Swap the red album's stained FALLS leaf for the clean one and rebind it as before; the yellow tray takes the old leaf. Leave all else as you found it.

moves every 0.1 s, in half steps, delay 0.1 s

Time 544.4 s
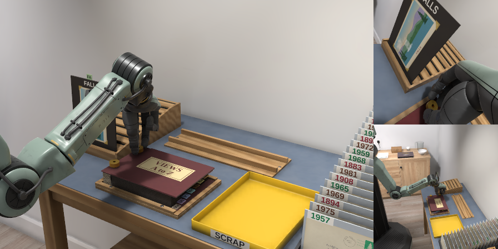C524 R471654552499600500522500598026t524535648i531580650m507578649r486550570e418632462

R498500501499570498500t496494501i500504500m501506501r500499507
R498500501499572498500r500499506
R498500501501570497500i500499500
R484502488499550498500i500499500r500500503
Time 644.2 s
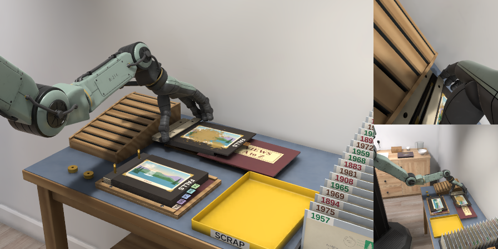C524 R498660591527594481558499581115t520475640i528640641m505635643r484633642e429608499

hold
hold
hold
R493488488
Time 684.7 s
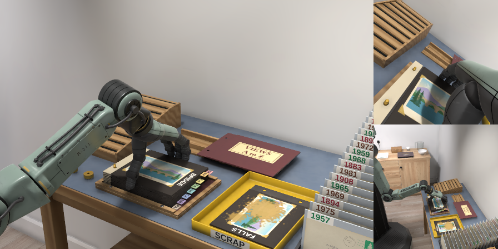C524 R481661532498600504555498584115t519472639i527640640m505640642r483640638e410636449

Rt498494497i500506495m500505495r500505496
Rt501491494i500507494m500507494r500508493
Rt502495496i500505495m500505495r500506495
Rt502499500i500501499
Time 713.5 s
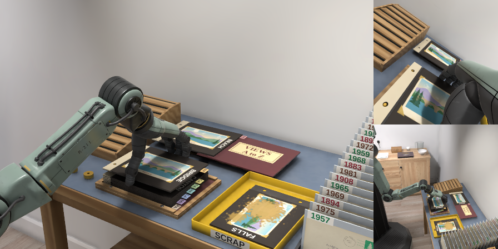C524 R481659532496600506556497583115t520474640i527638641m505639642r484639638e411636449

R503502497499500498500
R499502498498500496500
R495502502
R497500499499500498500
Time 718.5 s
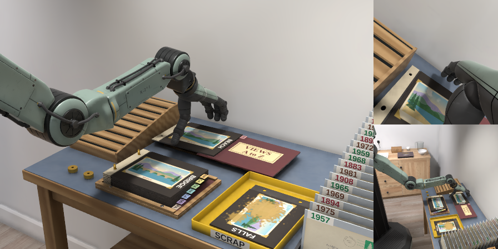C524 R505660587500600502555499583115t520465635i527646634m505647635r484648631e439609491

R500522500
R500526500502500499500
R501522502t500501500
R500514500
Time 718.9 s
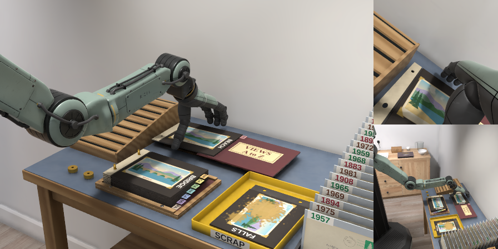C524 R505665587500600502555498583115t520465636i527646635m505646636r484647632e439609491

hold
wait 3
Rt500503501i500496503m500496503r500496503
Rt500507504i500493506m500493506r500493506
Rt500510506i500490508m500490508r500490507
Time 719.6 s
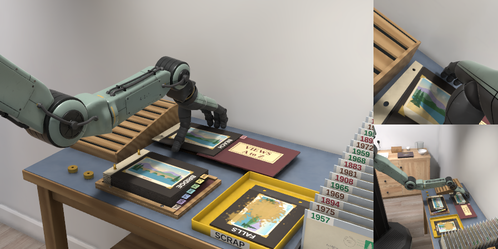C524 R506666587500600502555498583115t520466635i527645636m505645637r484646633e439609491

Rt500504504i500494504m500495504r500494504
R502500499t500495497i500497501m500499500
Rt499498498i500497500m500499498r500499500
Rt499504501i500496501m500498499
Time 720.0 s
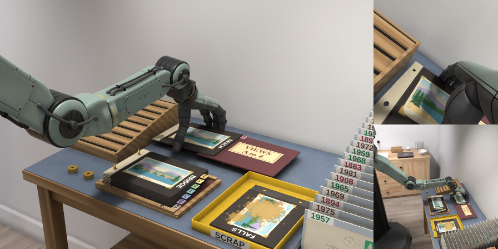C524 R506666587500600503555498583115t520469638i527638641m505639643r484638638e439609491

Rt500506503i500495502r500499500
Ri500493503m500497502
Rt500504502i500491505m500495503
Rt499503501i500491504
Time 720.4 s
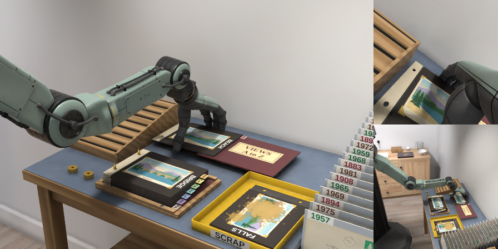C524 R506666587500600502555498583115t520472639i527638641m505638642r484638638e439609491

hold
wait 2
R500500500
R500496500t497502500r500498501
R500494500
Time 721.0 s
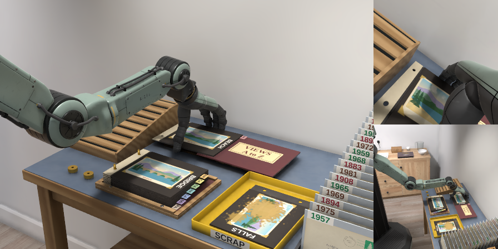C524 R506665587500600503555498583115t521472640i527638642m505638643r484638638e439609491

R500490500
R500488500
R500486500
R500486500
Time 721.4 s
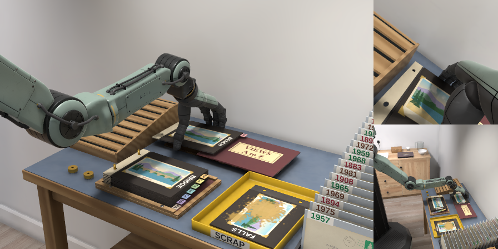C524 R506664587500600502555498583115t520473639i527638642m505638643r484638638e439609491

R500490500
Rt498501500r500497501
hold
hold
R494484487
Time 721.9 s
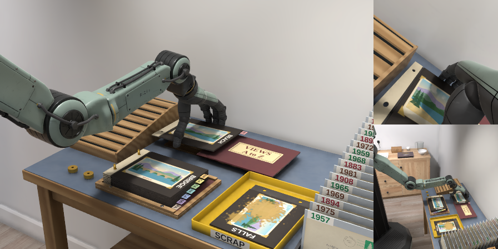C524 R506662587500600502555498583115t520472639i527637642m505637643r484638638e439609491

R486468469
R477464449
R470470432i500490504
R464484418
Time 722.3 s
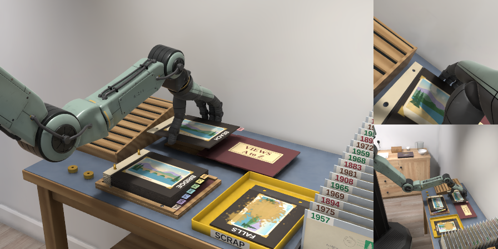C524 R501655577501600503556497583115t520472639i527637642m505637643r484637638e434617483

R457496408499500503500
R454502400
R455502399
R455502399499498503500i500491503r501497502
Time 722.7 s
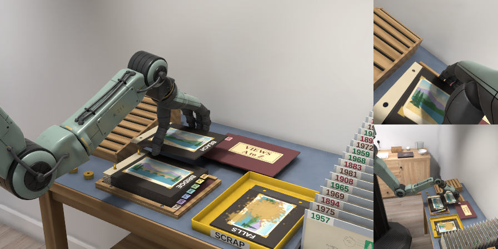C524 R493654559500600504556497583115t520472639i527637642m505637643r484637638e427626471

R456502401
R457502408499500503500
R464502420m500496500r500495502
R476506445499500503500
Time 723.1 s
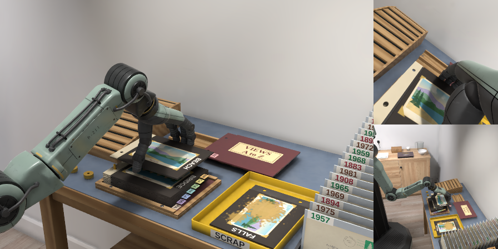C524 R484655538500600504556496583115t520472639i527637642m505637643r484637639e416634455

R488508473
R496508491
hold
R499500498
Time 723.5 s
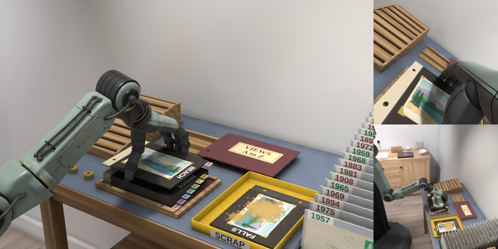C524 R481656533499600504555497583115t520472639i527637642m505637643r484637640e411636450

hold
R500500500
R501504502497500499500
R501506502497500497500
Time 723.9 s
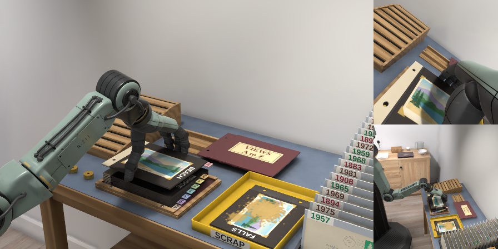C524 R481656533499600503555498583115t520472639i527637642m505637643r484637640e411636450

R498504501
R496504502
R500504500
R504504498
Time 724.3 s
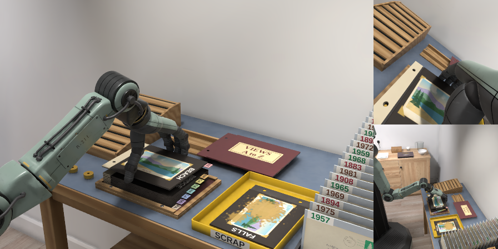C524 R481657533500600502555498583115t520472639i527637642m505637643r484637640e411636450

R502504499502500499500
R498504501
R500506500
R504506500i500490504m501497501
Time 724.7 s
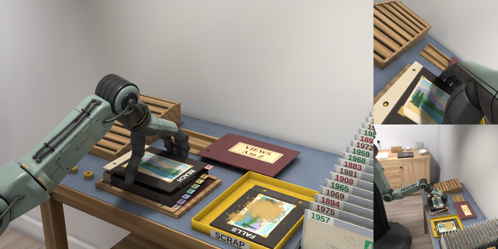C524 R481658533500600503555497583115t520472639i527637642m505637643r484637640e410636449

R501506502499500498500
R495502502498500496500
R497500499
R503500497497500497500
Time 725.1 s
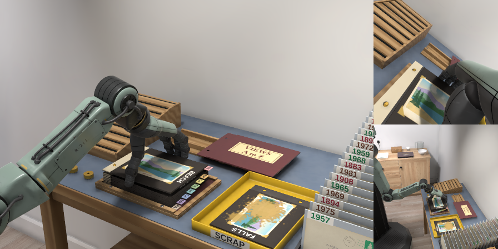C524 R481659533502600503555497583115t520472639i527637642m506637643r484637640e410636449

R499502498
R495502502499500498500
R496500502499500498500
R502500499
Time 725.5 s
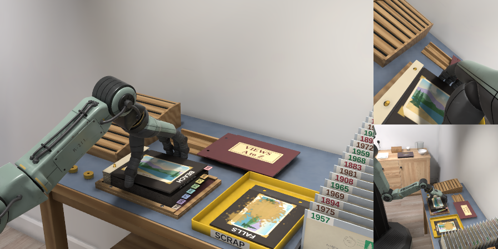C524 R481660533503600501555497583115t520472639i527637642m506637643r484637640e409636449

hold
hold
hold
R500500500496502500500
R500500500492502501500
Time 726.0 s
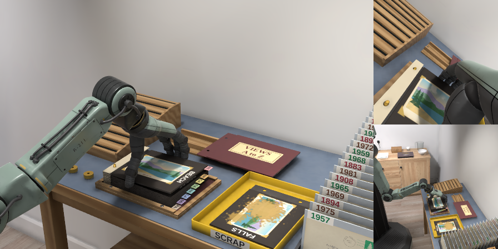C524 R481660533503600501555497583115t520472639i527637642m506637643r484637640e409636449

R500500500494502501500
hold
hold
Rt498501501i500493503r500496501
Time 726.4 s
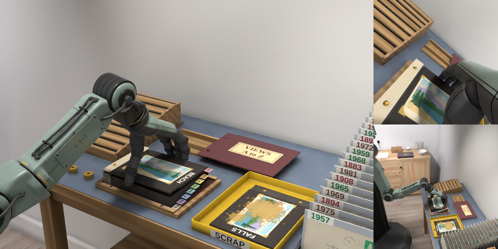C524 R481660533503600497556501583115t520472639i527637642m506637643r484637640e410636451

Rt499500500i500498501m500499500r500499500
Rt500500499i500500499m500501500r500501500
Rt498500499i500500499m500501499r500501500
Rt499499499i500501499m500501499r500501499
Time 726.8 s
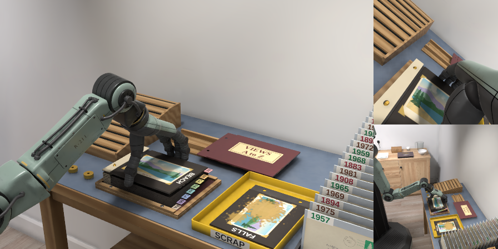C524 R481660533503600497556501583115t520471638i527638642m506638643r484637639e410636450

Rt500498499m500501499r500501499
Rt501496498i500503498m500503497r500503497
Rt500493496i500508494m500507494r500508493
Rt500493492i500510491m499510491r500510491
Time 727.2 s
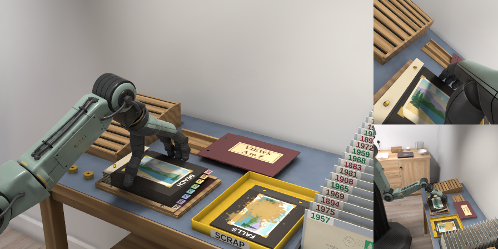C524 R481660533503600497556501583115t520468637i527640640m506640641r484639638e410636451

Rt500495494i500508493m499508493r500509493
Rt500499497r500505495
Rt500501500r500502498
R500498500r500501499
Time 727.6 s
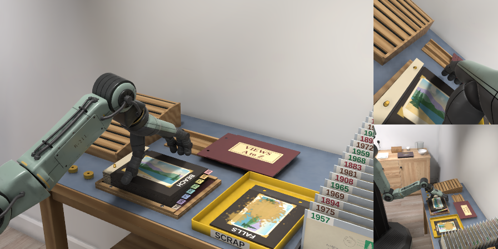C524 R481660533503600497556501583115t520461630i528650632m505650632r484650629e410636451

R503486501
R509476505
R523478512501500502500
R539484520
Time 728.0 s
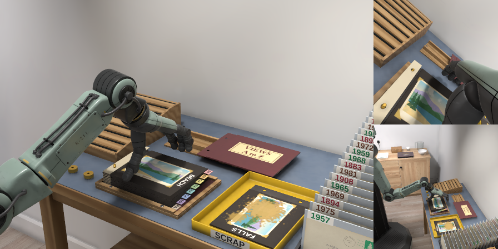C524 R482657533503600497556501583115t520462630i528650631m505650632r484651628e412635452

R561492530501500502500
R580498541503500501500
R588500546503500501500
R590500545503500501500
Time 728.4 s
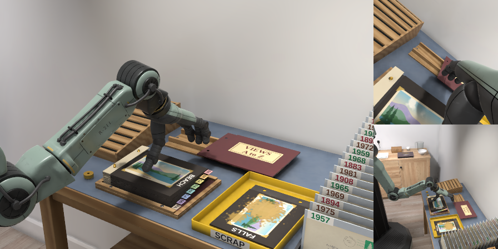C524 R497655541501600498556501583115t520462630i528650631m505650632r484651628e426629463

R593498546504500500500
R593500546504500500500
R587504544504500500500
R584508542
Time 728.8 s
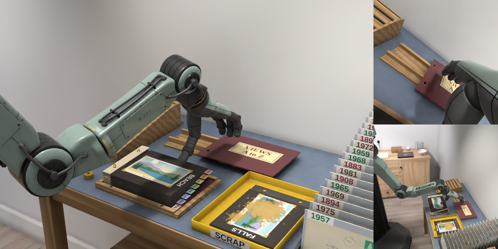C524 R515655550499600499556501583115t520462630i528650631m505650632r484651628e438621470

R576512539
R566516534
R558520531
R548518525
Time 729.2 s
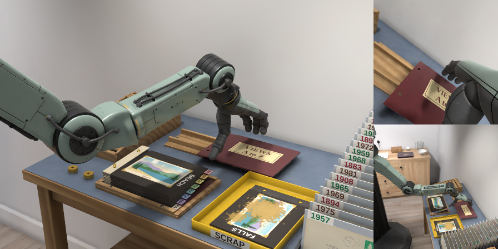C524 R531658558499600500556501583115t519462630i528650631m505650632r484651628e451609478

R538514521
R520508511
hold
R500502500
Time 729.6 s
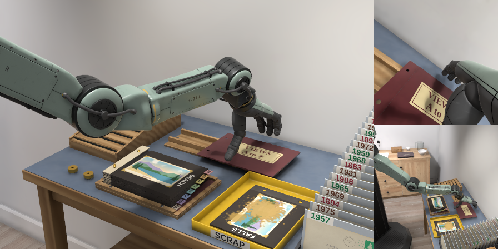C524 R540661563499600500556500583115t519462630i528650631m505650632r484651628e458600483

R500500500502500499500
hold
hold
R500512500
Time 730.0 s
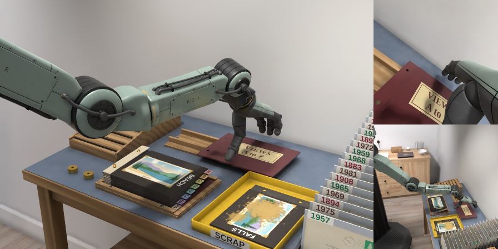C524 R540661563500600501556499583115t519462630i528650631m505650632r484651628e458600483

R500524500
R499528498
R500524500500502500500
R498514501
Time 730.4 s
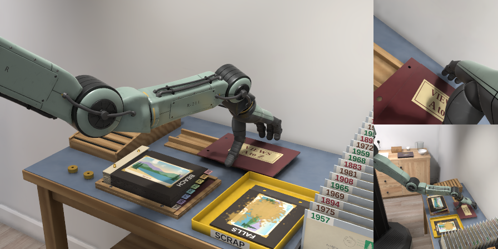C524 R540666563500600501556499583115t519462630i528650631m505650632r484651628e459600483

hold
hold
hold
Rt500501503i500498502m500499502r500498502
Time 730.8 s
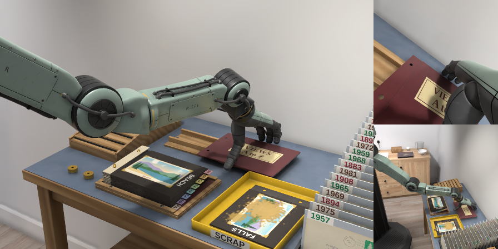C524 R539667563500600501557499582115t519462630i528650631m505650632r484651628e458600483

Rt500505506i500494505m500495505r500495505
Rt500509507i500491507m500492507r500492507
Rt500511507i500489508m500490508r500490508
R502500499t500501502i499500500m500497502r500494504
Rt500499499i500499500m500500499r500499500
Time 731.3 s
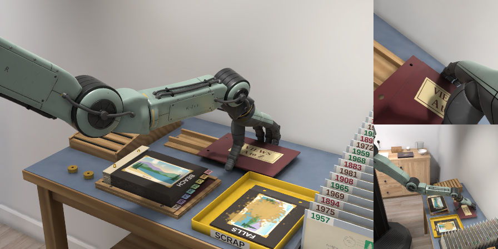C524 R539667563500600501557499582115t520467635i528644637m505644639r484644635e458600483

Rt500503500i500498500r500498501
Rt499506502i500496502m500500499r500499500
Ri500496502m500498501r500501500
Rt499505503m500498501r500499500
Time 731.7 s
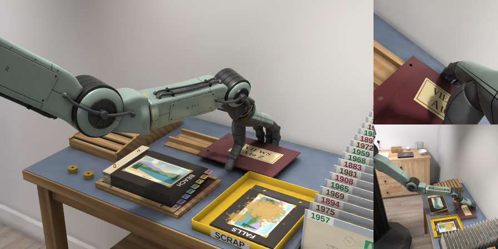C524 R539667563500600501557499582115t520468636i527643637m505644638r484643635e458600483

Rt499506503i500493503m500495502r500499500
Rt499504502i500493504m500495502
Rm500496502
Rr499498502
Rt499505503i500496502
hold
Rr499499501
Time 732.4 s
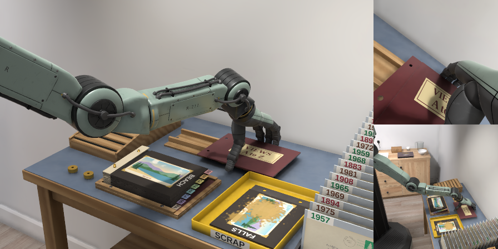C524 R540667563500600501557499582115t519469637i527643638m505642639r483643636e458600483

hold
hold
Ri500497501r500499500
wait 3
R500500500
R500498500
R500496500
R500494500
R500490500
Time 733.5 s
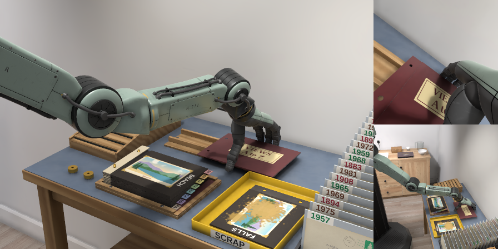C524 R539667563500600501557499582115t519469637i527643637m505643639r483643635e458600483

R500486500
R500486500
R500486500
R500490500
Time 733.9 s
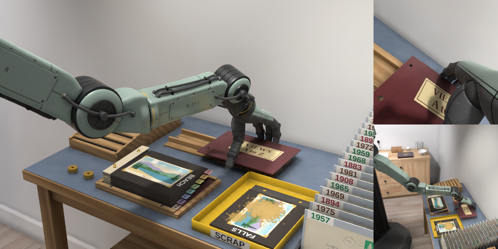C524 R539665563500600501557499582115t519469637i527643637m505643639r483643635e458600483

hold
hold
hold
R499480498
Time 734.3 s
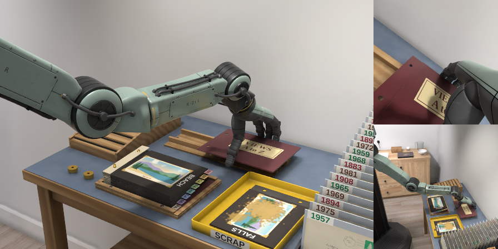C524 R539664563500600501557499582115t519469637i527643637m505643639r483643635e458600483

R497462497
R488460492
R474468485
R456480476
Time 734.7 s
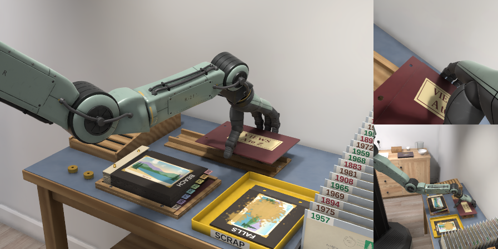C524 R538657561500600501557499582115t519469637i527643637m505643639r483643635e457602482

R442492467
R428500460
R421500456497498499500
R416502454
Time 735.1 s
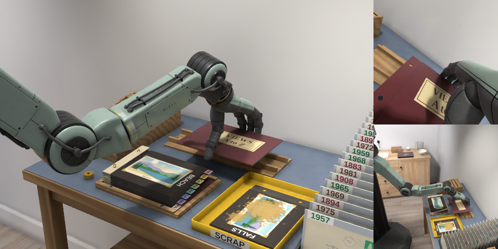C524 R524655554501600501557499582115t519469637i527643637m505643639r483643635e446615475

R415502452
R415504452
R415502452
R413502451
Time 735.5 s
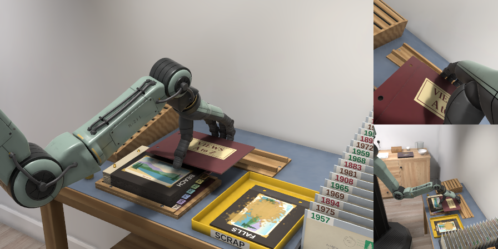C524 R506655543502600501556498583115t519469637i527643637m505643639r483643635e432626465

R414502453
R422502458500500500500
R433502462
R454508475
